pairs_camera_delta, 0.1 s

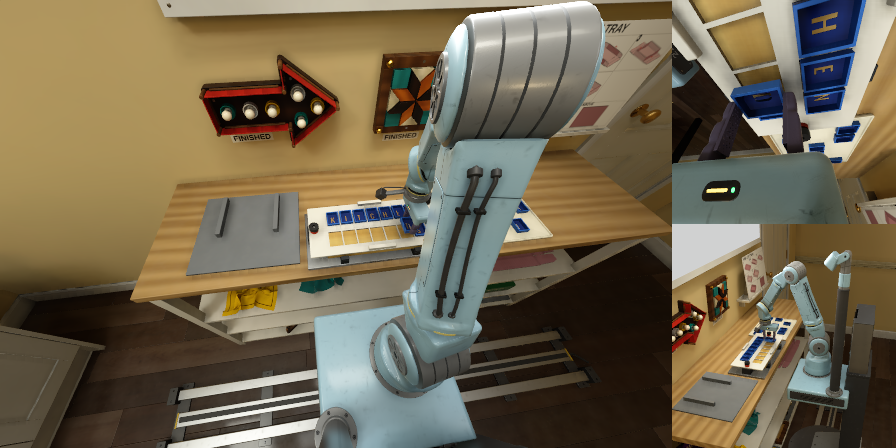R 213 -25 669, 0 60 80, -13 -80 59, 49. Base. Camera 614, 0 -60 -80

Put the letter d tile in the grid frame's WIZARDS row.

position x=-4 y=+10 z=+10 rotation rx=-0.1 ry=-0.1 rz=+0.0 grip=-4 | base forward=+0 left=+0 turn_left=+0.0
